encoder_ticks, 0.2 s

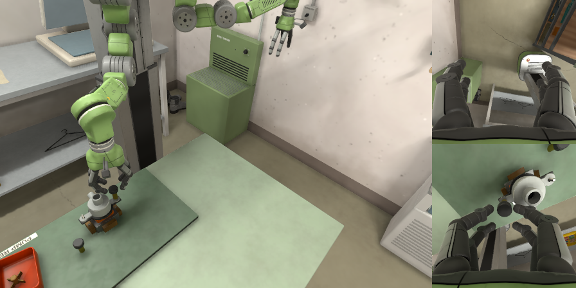R joints 53 -33 73 65 132 132 -154, 289 -478 122, 0 0 -100, -61 -79 0, 33, tips 19 -25 146, 18 24 146, -18 23 147, -18 -24 146. L joints 39 -8 91 34 107 163 158, 418 474 287, 0 0 -100, 0 -100 0, 126, tips 18 74 147, 18 -74 147, -18 -74 147, -18 74 147. Torso joints 812. Base. Camera 775 -781 745, -35 67 -65, 85 52 8
2656,1671,2878,2786,3548,3547,297,33,19,-25,146,18,24,146,-18,23,147,-18,-24,146,2496,1962,3088,2433,3266,3898,3841,126,18,74,147,18,-74,147,-18,-74,147,-18,74,147,812,0,0,2048

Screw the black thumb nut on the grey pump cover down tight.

2655,1675,2881,2779,3539,3555,300,21,19,-17,146,18,16,146,-18,15,147,-18,-16,146,2496,1962,3088,2433,3266,3898,3841,126,18,74,147,18,-74,147,-18,-74,147,-18,74,147,812,0,0,2048
